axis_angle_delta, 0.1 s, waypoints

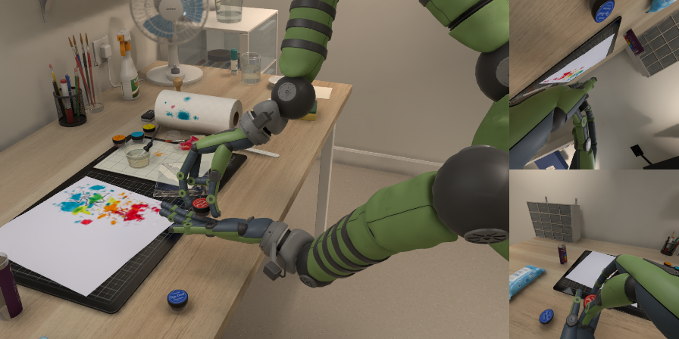R 579 -398 136, 40 26 -88, 70 -70 11, 23, tips 16 12 146, 15 65 144, 6 35 72. L 578 -396 191, 36 -46 81, -50 64 58, 31, tips 62 -122 85, 27 -162 112, 4 -174 118. Camera 821 330 646, -37 -78 -50, -90 43 1

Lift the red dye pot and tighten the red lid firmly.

right position: 0.0 0.0 0.0; gripper: 0.8; thumb: -0.1 0.3 0.0; index: 0.0 -0.4 -0.1; middle: 0.0 0.0 -0.1
left position: 0.1 0.1 0.0; gripper: 3.1; thumb: 0.1 0.0 0.0; index: 0.0 0.0 0.0; middle: 0.0 0.0 0.0
